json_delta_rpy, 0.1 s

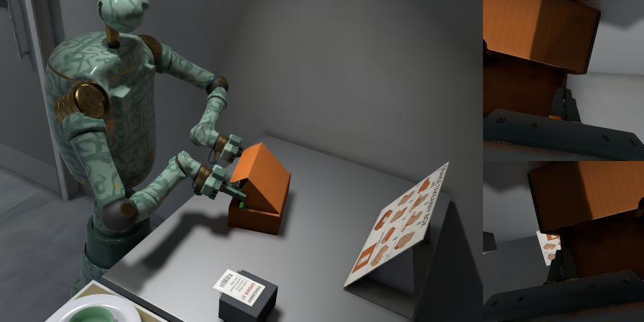R 503 -135 124, 94 -5 -33, 6 100 1, 3. L 510 88 122, 95 -1 -30, 1 100 -2, 3. Base. Camera 675 -1262 980, -13 83 -54, 98 20 6

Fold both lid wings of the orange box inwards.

{"right": {"grip": 0.00}, "left": {"position": {"x": 0.0, "y": 0.0, "z": -0.1}, "rotation": {"roll": -0.3, "pitch": -0.3, "yaw": -0.1}, "grip": 0.00}}
